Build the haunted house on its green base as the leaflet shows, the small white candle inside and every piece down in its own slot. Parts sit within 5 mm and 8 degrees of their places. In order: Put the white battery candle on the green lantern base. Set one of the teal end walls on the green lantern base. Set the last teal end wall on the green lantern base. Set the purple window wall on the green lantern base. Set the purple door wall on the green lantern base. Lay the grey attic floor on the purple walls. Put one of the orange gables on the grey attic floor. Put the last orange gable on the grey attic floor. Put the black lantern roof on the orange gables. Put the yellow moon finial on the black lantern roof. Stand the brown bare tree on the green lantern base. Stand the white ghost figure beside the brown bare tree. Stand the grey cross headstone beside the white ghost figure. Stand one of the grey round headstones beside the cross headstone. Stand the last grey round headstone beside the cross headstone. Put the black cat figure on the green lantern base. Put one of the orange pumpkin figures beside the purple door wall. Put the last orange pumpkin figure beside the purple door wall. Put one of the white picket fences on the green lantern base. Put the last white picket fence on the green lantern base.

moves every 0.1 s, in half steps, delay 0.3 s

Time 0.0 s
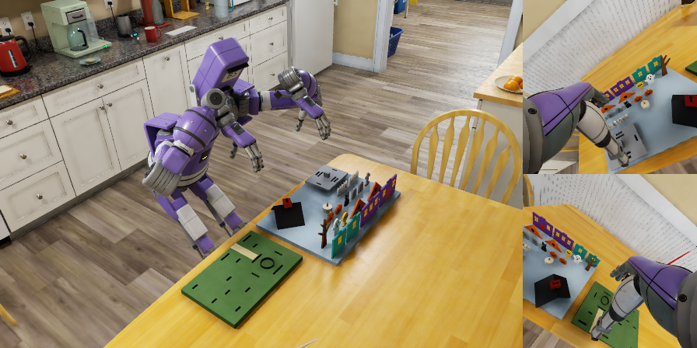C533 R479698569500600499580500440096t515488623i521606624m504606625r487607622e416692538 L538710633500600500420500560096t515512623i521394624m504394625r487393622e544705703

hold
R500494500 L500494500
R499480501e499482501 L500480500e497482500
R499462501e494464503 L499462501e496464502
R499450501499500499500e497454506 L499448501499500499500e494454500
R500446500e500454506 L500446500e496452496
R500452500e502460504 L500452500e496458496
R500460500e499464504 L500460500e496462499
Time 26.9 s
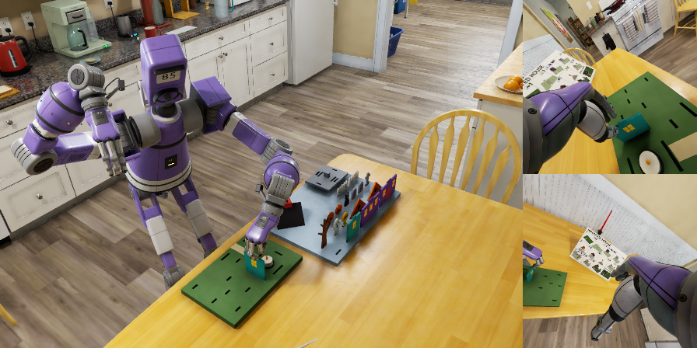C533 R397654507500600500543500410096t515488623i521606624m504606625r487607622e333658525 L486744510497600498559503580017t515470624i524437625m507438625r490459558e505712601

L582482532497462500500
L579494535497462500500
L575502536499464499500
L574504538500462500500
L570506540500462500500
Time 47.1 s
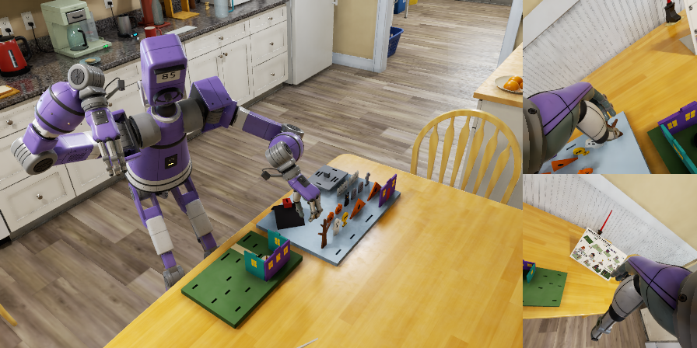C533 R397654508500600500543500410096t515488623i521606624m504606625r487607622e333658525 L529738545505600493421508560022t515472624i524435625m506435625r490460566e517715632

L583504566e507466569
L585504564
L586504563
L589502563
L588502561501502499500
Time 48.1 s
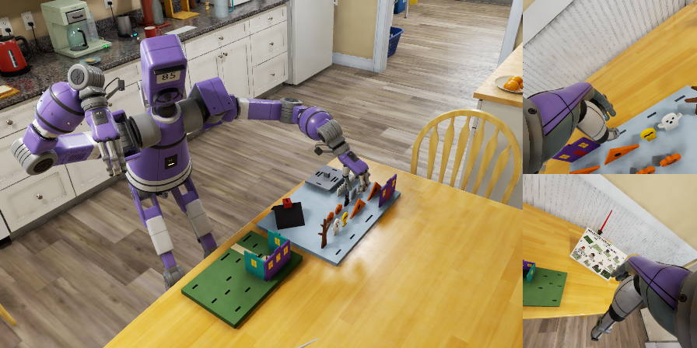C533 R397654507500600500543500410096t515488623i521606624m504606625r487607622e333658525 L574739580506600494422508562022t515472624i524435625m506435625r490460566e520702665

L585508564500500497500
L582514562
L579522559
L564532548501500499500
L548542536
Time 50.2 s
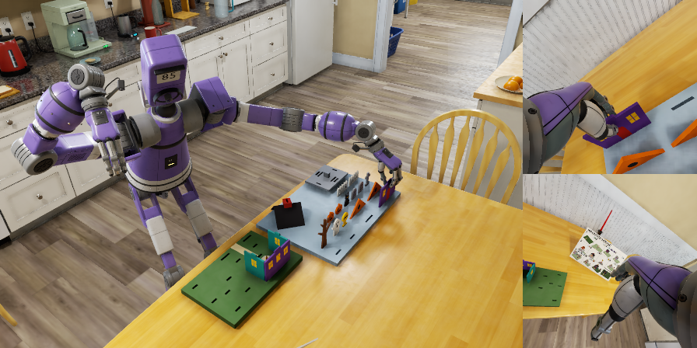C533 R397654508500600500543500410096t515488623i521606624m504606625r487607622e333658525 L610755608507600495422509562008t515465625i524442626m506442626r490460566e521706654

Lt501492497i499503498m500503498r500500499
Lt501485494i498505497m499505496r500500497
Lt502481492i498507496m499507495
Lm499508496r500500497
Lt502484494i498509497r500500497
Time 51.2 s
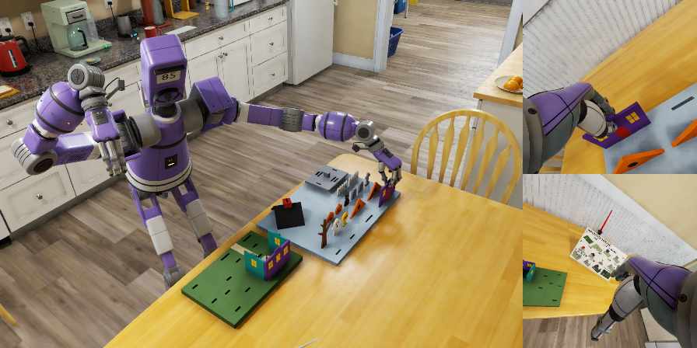C533 R397654507500600500543500410096t515488623i521606624m504606625r487607622e333658525 L610755608507600494422509562001t515462624i524446626m506445625r490460560e521706654

L500482500
L496464499r500499499e505480515
L488446495
L470434489
L442434477r500499499
L418442468
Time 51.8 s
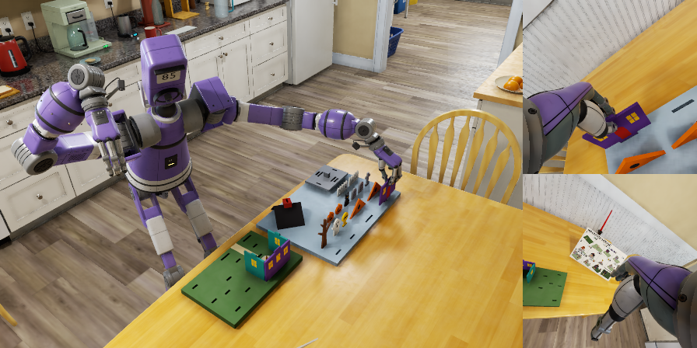C533 R398654507500600500543500410096t515488623i521606624m504606625r487607622e333658525 L610751607507600495422509562001t515462624i524446626m506445625r490459557e521704655

L405456462
L398466460
L396474459
L395480458
L393484456
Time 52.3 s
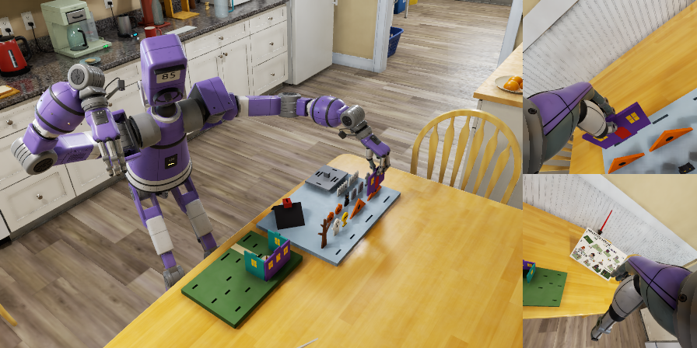C533 R397654508500600500543500410096t515488623i521606624m504606625r487607622e333658525 L594735601508600495422509562001t515462624i524446626m506445625r490457556e519696671

L395488458
L396490459
L395494458
L393498456
L398500458e510526471
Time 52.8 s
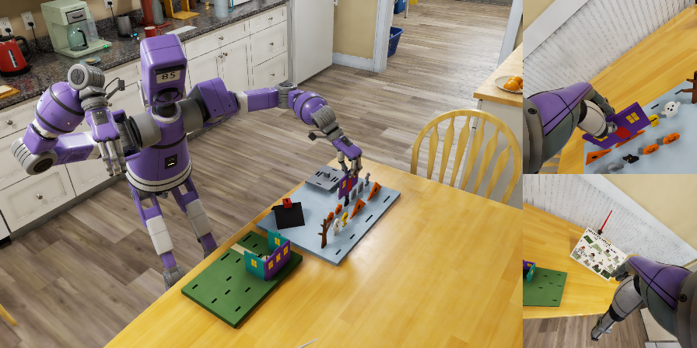C533 R397654507500600500543500410096t515488623i521606624m504606625r487607622e333658525 L566730590508600495422509562001t515462624i524446626m506445625r490457556e517690678

L398502458
L395504458
L393508456
L396512456
L396514453
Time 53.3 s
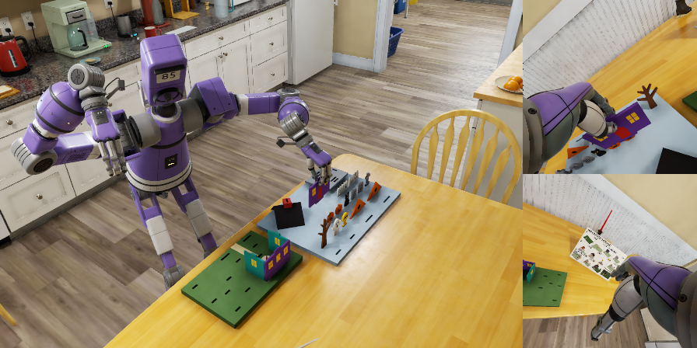C533 R397654508500600500543500410096t515488623i521606624m504606625r487607622e333658525 L538729578508600494422509562001t515462624i524446626m506445625r490457556e519696671

L396518453
L399520451e487548393
L404522447i497509496e480540392
L406522443e471536389
L415524436e470518394
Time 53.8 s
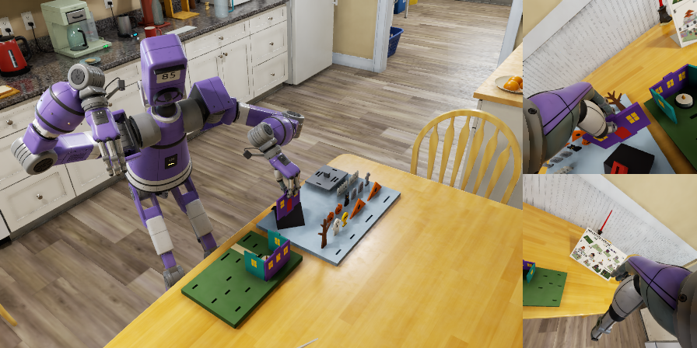C533 R397654508500600500543500410096t515488623i521606624m504606625r487607622e333658525 L510733566507600494422509562001t515462624i524446626m506445625r490457556e519712649

L423526424e464508397
L443528418e459510411
L464528418e462510429
L484528431
L499532448
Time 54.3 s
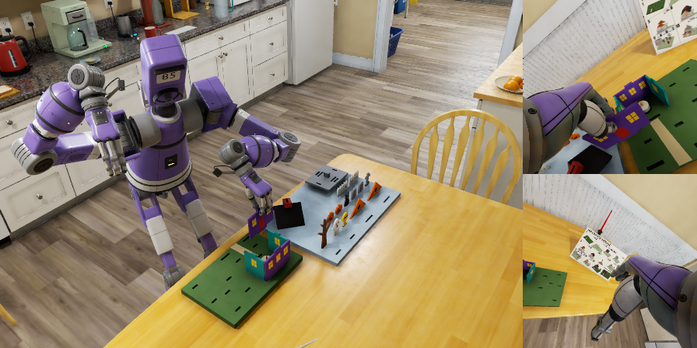C533 R397654508500600500543500410096t515488623i521606624m504606625r487607622e333658525 L486739550507600495422509562001t515462624i523446625m506446625r490457556e512719620

L506532470
L504528487
L501518499
L501510501
hold
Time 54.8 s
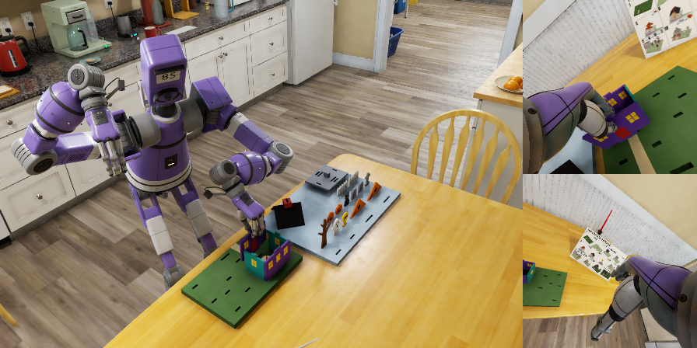C533 R397654507500600500543500410096t515488623i521606624m504606625r487607622e333658525 L482747533507600495422509562001t515462624i523446625m506446625r490457556e505721608

hold
hold
hold
Lt501484494m500507497
L503500497500502500500
L508500494
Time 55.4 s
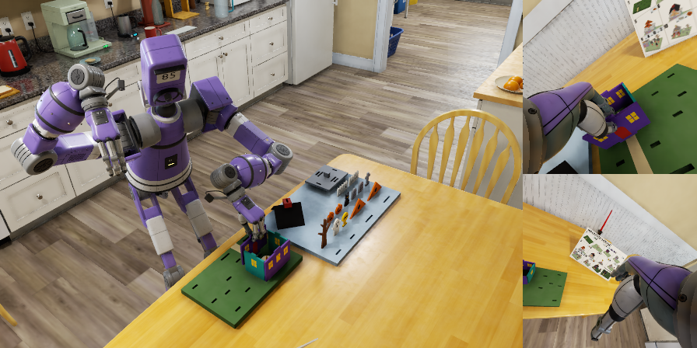C533 R397654507500600500543500410096t515488623i521606624m504606625r487607622e333658525 L482750533507600494422509562001t515462624i523446625m506446625r490457556e505723609

L510502493500502500500
L507504495
L503508497
L500510500
L500512500
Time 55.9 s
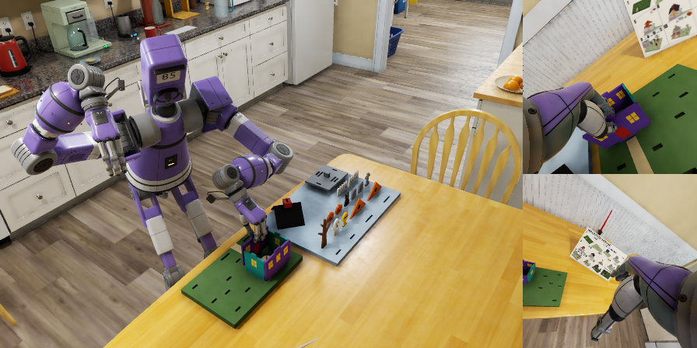C533 R397654507500600500543500410096t515488623i521606624m504606625r487607622e333658525 L483750532507600494423509563001t515461624i523446625m507445625r490457556e505722609

L500512500
L500512500
L500508500
L500504500
hold
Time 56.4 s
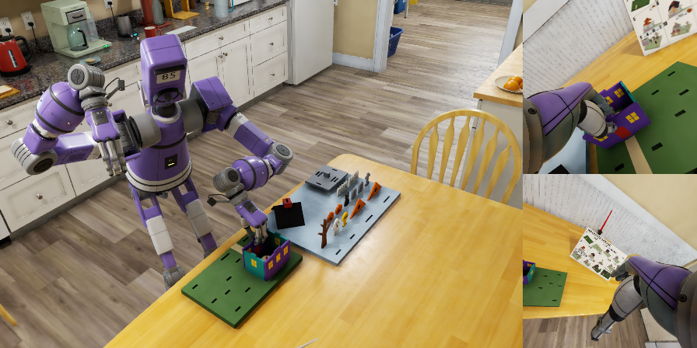C533 R397654507500600500543500410096t515488623i521606624m504606625r487607622e333658525 L484753532507600494423509563001t515461624i523446625m507445625r490457556e505723610

hold
Lt501490497i500506498m499505498
L500500500t500498499i500501499m500501499
L500498500t500501500i500499500m500499500
L500496500t500501500i499498500m500498500
L500488500t500501500i499498500m500498500
L500476500500502500500t500502500i499498500m500498500
L502460504500504500500t500506500i500493500m500493500r500501502e511478497
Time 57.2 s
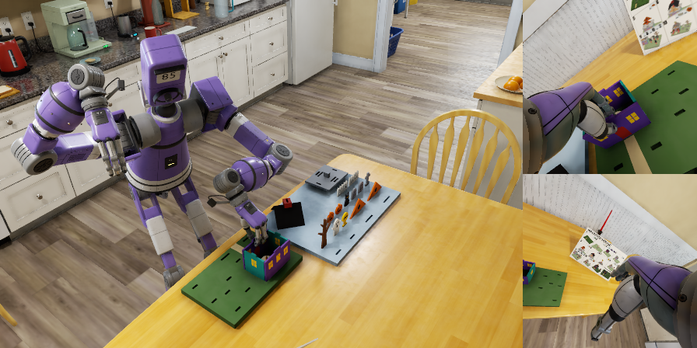C533 R397654507500600500543500410096t515488623i521606624m504606625r487607622e333658525 L483754532507600494423509563004t515463624i523444625m507444625r490457556e505724611

L506450511500506500500t500512500i501488500m500488500r500501505e519472503
L520452532500512500500i501489500m500489500r500501505
L535464554500520500500i501493500r500501506
L548480574500526500500r500501505
L556492584501530501500r500501504
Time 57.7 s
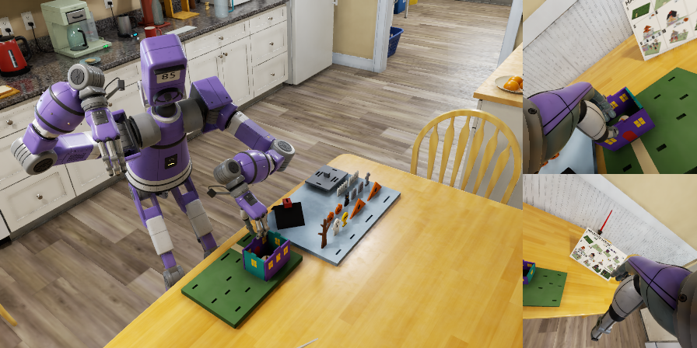C533 R397654507500600500543500410096t515488623i521606624m504606625r487607622e333658525 L484745534507600494426509566023t514472624i523434625m507434625r490458559e507720610

L559500590501532501500e543460648
L559504590500534500500e529446654
L556508590500536500500e512434655
L555512588501536501500e498422653
L555512585501536501500
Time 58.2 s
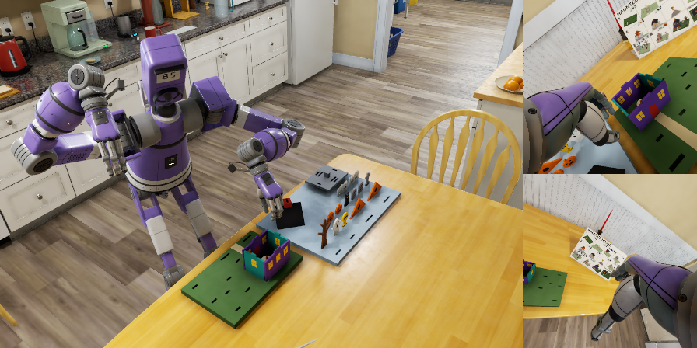C533 R397654507500600500543500410096t515488623i521606624m504606625r487607622e333658525 L498741555505600493445509583031t514476624i523430625m507430625r490460565e519713639

L556514584501536501500
L556514584501536501500
L554514580500536503500
L553514576501534501500
L553514576500532500500
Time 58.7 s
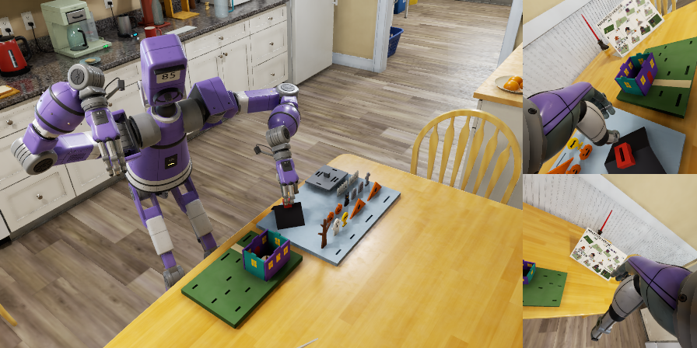C533 R397654508500600500543500410096t515488623i521606624m504606625r487607622e333658525 L512744578503600493477508597031t514476624i524430625m507430625r490460566e517692677

L551514574500532500500
L554512574500534500500
L553510576500536500500
L553510578500536500500
L557508585500538500500
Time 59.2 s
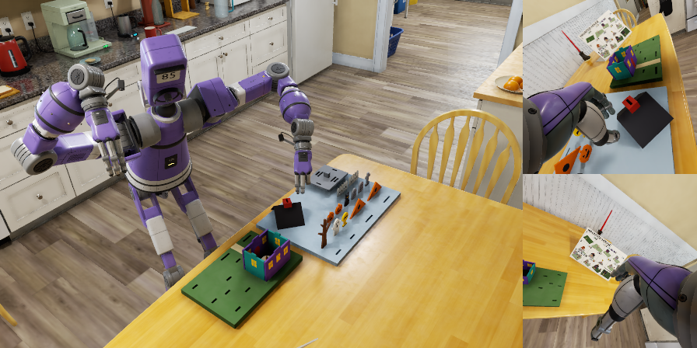C533 R397654507500600500543500410096t515488623i521606624m504606625r487607622e333658525 L526748599500600493507507599031t514476624i524430625m507430625r490460566e509676691

L557508585501538501500
L556508587501536501500
L558510588503534500500
L553510581503530500500
L547512573503526500500
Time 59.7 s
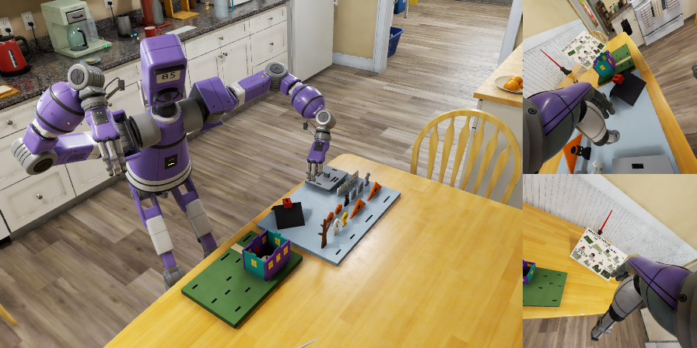C533 R397654508500600500543500410096t515488623i521606624m504606625r487607622e333658525 L541750621497600492539508592031t514476624i524430625m507430625r490460566e507676693

L538514559503520500500
L530514547503516500500
L520516532503512500500
L511518515
L503514506503504500500
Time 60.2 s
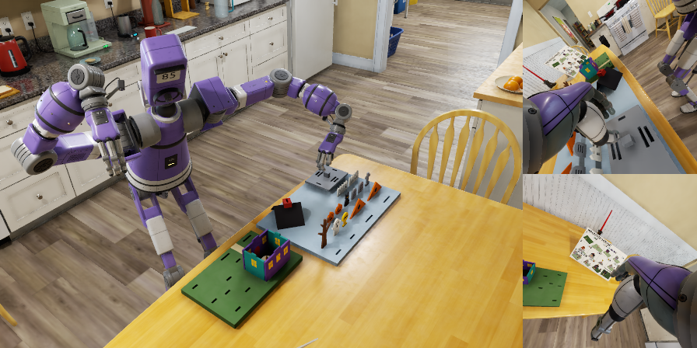C533 R397654508500600500543500410096t515488623i521606624m504606625r487607622e333658525 L554752640496600493559508580031t514476624i524430625m507430625r490460566e510682689

hold
L500502500
hold
hold
L500504500
L500518500
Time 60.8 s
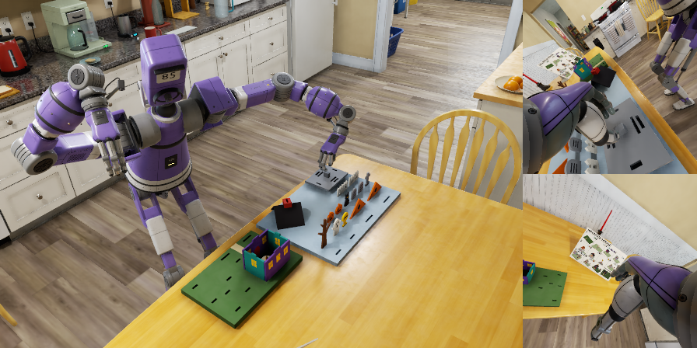C533 R397654507500600500543500410096t515488623i521606624m504606625r487607622e333658525 L556755644496600495563507577031t514476624i524430625m507430625r490460566e513685686

L500534500
L500540500
L501536499
L500520500
L500508500
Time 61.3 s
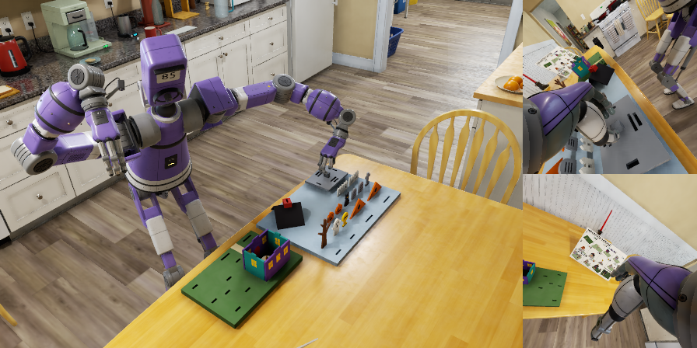C533 R397654508500600500543500410096t515488623i521606624m504606625r487607622e333658525 L556760644495600495563507578031t514476624i524430625m507430625r490460566e513686685

hold
hold
Lt501495500i500505500m500505500
hold
Li500505500m500505500
Lt500496500i500505500m500505500
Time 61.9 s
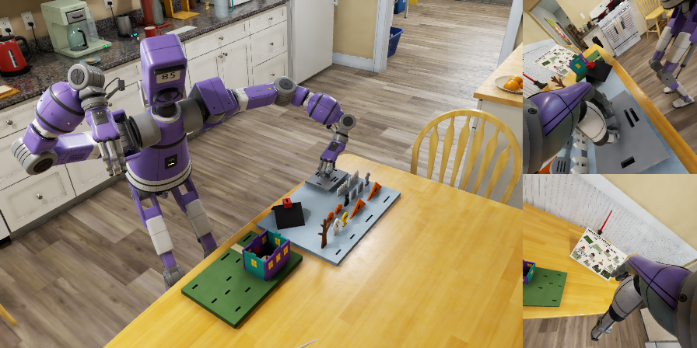C533 R397654508500600500543500410096t515488623i521606624m504606625r487607622e333658525 L556764644495600495563507578031t514476624i524430625m507430625r490460566e514688683

Li500505500m500505500
Lt500497500i500505500m500505500
Lt500496500i500505500m500506500
Lt500496500i500505500m500506500
Lt500501500m500501500
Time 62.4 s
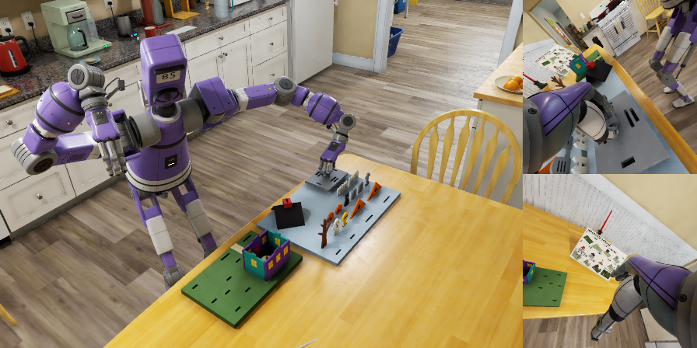C533 R397654508500600500543500410096t515488623i521606624m504606625r487607622e333658525 L556764644496600495563507578015t515469624i524439625m507439625r490460566e514688683

Lt500493498i499503499m499503498
Lt501485495i499506497m499507496r500500497
Lt502479492i498508496m499509495
Lt502480493r500500497
Li498509497m500510496r500500497
Li499510497
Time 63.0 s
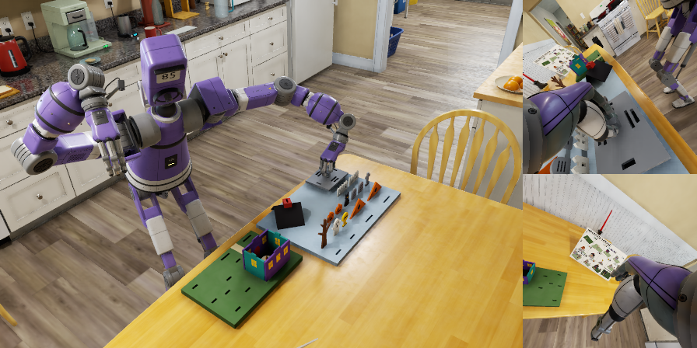C533 R397654508500600500543500410096t515488623i521606624m504606625r487607622e333658525 L556764644496600495563507578010t515467624i524442625m506442625r490460565e514688683

Lr500500497
hold
L500492500r500499497
L500482500
L495466493
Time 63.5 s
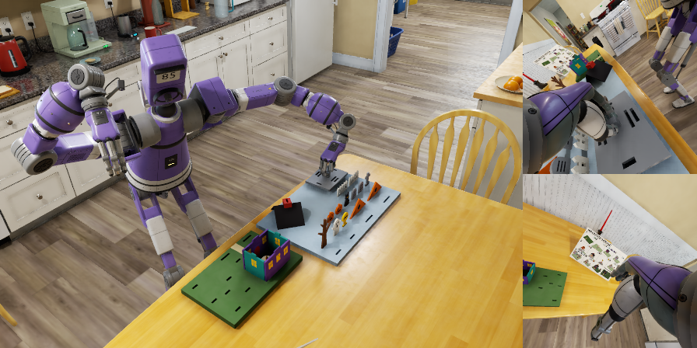C533 R397654507500600500543500410096t515488623i521606624m504606625r487607622e333658525 L556764644496600495563507578009t515466624i524442625m507443625r490460560e514688683

L489448482r500499499
L477440460
L465446435
L455456416r500499499
L451464406
